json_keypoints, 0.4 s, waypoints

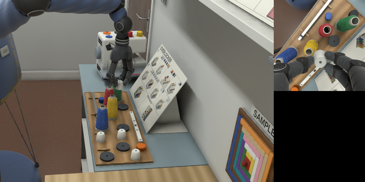R 717 -210 180, -1 0 -100, 65 76 0, 21, tips 0 -23 176, 15 21 178, -15 21 177. Base. Camera 785 -1751 905, 1 90 -45, 100 3 8
{"arm": {"points": [718.1, -210.8, 299.8, 703.9, -225.8, 179.8, 730.6, -194.6, 179.8], "thumb": [0.0, -22.6, 175.9], "index": [15.2, 20.9, 177.7], "middle": [-15.2, 20.9, 177.4]}, "base": [0.0, 0.0, 0.000]}

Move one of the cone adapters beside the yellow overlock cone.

{"arm": {"points": [742.4, -257.4, 220.6, 733.9, -267.6, 100.6, 750.8, -247.9, 100.6], "thumb": [0.0, -14.1, 172.8], "index": [15.2, 12.8, 174.7], "middle": [-15.2, 15.4, 175.4]}, "base": [0.0, 0.1, 0.000]}
